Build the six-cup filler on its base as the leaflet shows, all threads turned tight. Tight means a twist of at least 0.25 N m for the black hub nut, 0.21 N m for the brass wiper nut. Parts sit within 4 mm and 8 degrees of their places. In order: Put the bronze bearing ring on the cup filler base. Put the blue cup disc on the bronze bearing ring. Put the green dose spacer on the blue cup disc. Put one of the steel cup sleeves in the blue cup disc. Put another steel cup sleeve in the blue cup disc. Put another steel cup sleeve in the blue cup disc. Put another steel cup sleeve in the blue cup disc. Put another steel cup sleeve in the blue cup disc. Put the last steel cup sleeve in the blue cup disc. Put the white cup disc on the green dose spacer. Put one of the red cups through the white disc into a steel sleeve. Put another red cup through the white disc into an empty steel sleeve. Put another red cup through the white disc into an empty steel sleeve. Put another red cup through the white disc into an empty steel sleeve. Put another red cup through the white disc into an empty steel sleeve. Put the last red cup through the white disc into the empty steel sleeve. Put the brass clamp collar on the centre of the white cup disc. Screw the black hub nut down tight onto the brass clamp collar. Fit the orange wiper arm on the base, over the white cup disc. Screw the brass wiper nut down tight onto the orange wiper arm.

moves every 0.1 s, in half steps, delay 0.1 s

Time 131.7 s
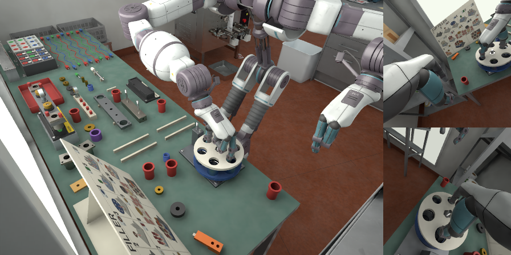C542 R527657397501600501563500422051t522510653i521606655m509556578e447593509 L594621373500600500572500569027t521475653i522409655m509446593e711580450

R500504500
R500504500
R500502500
R500500500t500523498
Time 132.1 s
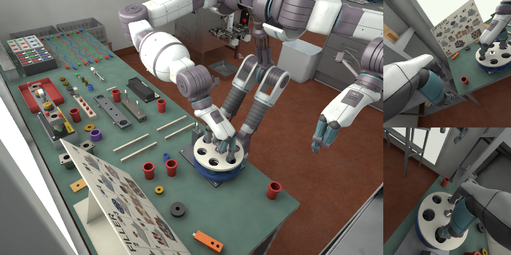C542 R527658397501600501563500422051t522510653i521606655m509556578e447594509 L594621373500600500572500569027t521475653i522410655m509446593e711580450

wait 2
Rt500511500i501488500
Rt501500500i500499500
Rt500499500i500501500
hold
R500498500t500499500i500501500
R500494500e498490498
R500470500t500495500i500504500m500500501e496478499
